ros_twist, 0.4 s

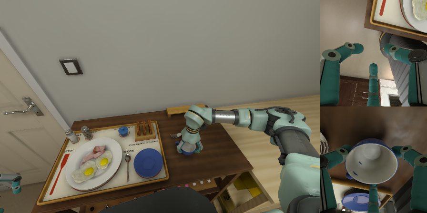R 424 -264 52, 0 0 -100, -97 26 0, 75, tips 0 -50 147, 38 21 146, -38 21 146. L 337 412 188, 1 0 -100, 61 -79 0, 44, tips 0 30 147, 26 -15 147, -26 -15 147. Base. Head -15 40. Camera 107 -22 651, 74 -20 -64, -27 -96 0

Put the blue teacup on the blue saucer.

right_twist: {linear: {x: -0.006, y: 0.105, z: 0.082}, angular: {x: 0.00, y: 0.00, z: 0.00}}
right_gripper: {position: 0.061}
right_thumb: {thumb_x: 0.000, thumb_y: 0.000, thumb_z: 0.000}
right_index: {index_x: 0.000, index_y: 0.000, index_z: 0.000}
right_middle: {middle_x: 0.000, middle_y: 0.000, middle_z: 0.000}
left_twist: {linear: {x: 0.000, y: -0.001, z: 0.000}, angular: {x: 0.00, y: 0.00, z: 0.00}}
left_gripper: {position: 0.044}
left_thumb: {thumb_x: 0.000, thumb_y: 0.000, thumb_z: 0.000}
left_index: {index_x: 0.000, index_y: 0.000, index_z: 0.000}
left_middle: {middle_x: 0.000, middle_y: 0.000, middle_z: 0.000}
cmd_vel: {linear: {x: 0.000, y: 0.000}, angular: {z: 0.000}}
head: {pan: 0.00, tilt: 0.00}
